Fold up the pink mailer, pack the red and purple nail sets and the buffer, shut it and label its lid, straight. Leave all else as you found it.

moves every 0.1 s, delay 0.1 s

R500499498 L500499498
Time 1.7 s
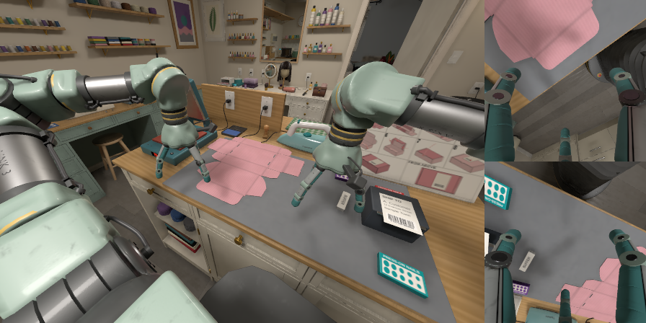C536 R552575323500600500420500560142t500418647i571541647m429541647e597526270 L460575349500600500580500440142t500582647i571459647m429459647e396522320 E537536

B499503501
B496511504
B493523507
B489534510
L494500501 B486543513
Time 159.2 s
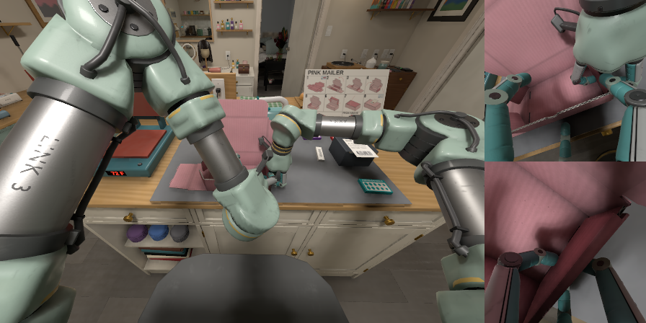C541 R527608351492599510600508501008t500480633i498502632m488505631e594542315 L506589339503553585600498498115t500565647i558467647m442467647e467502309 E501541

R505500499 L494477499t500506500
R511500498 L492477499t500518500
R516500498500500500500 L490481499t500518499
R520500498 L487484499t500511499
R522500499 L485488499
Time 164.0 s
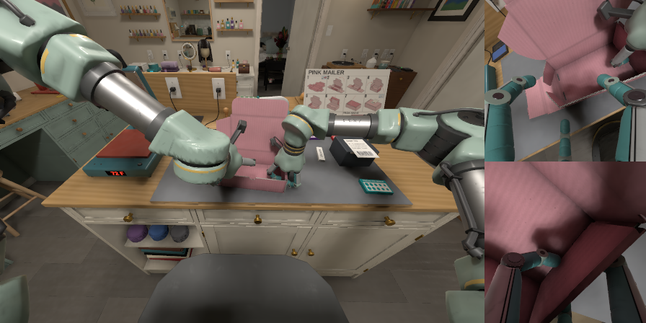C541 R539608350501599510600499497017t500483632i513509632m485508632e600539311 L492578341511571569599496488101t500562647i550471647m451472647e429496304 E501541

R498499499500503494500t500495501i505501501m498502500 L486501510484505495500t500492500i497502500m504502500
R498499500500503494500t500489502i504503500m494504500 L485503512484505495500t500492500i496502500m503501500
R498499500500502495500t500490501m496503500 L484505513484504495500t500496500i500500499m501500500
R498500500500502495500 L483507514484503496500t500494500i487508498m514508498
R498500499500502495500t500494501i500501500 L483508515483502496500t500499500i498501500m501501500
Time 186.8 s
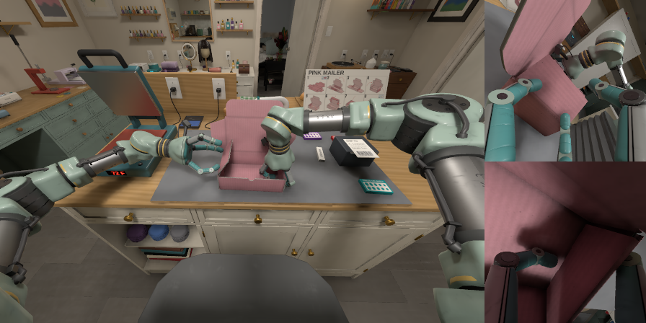C541 R536608353517598510598484491035t500479628i524515633m476515633e587535317 L481581355599512496511402484078t500550646i543475646m464480645e383570300 E501541

L504501498m484491501
Lm485490501
Lm485489501
Lm486488501
Lm486488500
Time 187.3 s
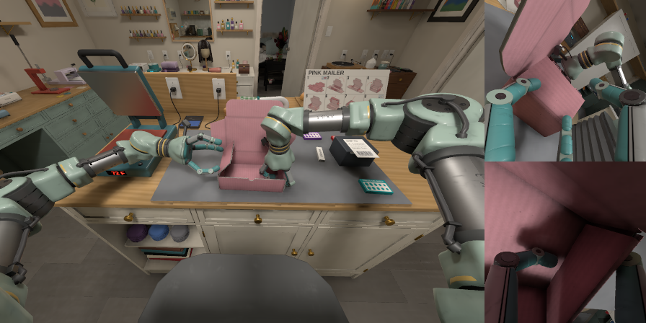C541 R536608353517598510598484491035t500479628i524515633m476515633e587535317 L481581355599511496510402484083t500551646i544474646m458479646e383570300 E501541

Lm486487500
Lm486487500
L504503498500500501500t500498500i497502500m500496500
L505504498500500502500t500493500i491505500m509502500
L505504498500500503500t500485498i481511497m520508496
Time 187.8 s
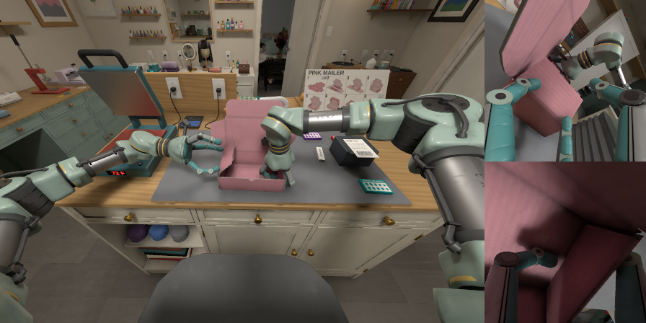C541 R536608353517598510598484491035t500479628i524515633m476515633e587535317 L481581355599511496510402484084t500550646i544475646m456478647e383570300 E501541

L504503499501499503500t500474494i469518490m533515490
L504503500501499503500t500478494i475514491m526511490
L503502500501499503500t500508501i511494502m488491503
L502502500500500503500t500511500i510494497m488492497
L503503500t500509495i516491497m483490498
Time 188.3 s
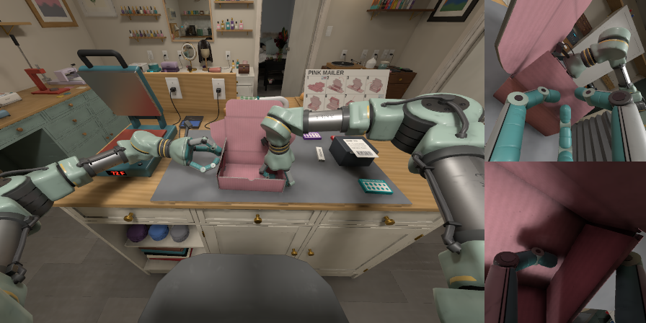C541 R536608353517598510598484491035t500479628i524514633m476515633e587535317 L482582355599515496514402484027t500527642i517490640m484491639e383569300 E501541

L505504500t500497490i503499491m493496490
L505504500t500500496i505497500m491495498
L505504500t500500498i501500499m498499499
L505505500t500500503i497502499m503502501
L505507500t500493501i489506495m513507496e503499503
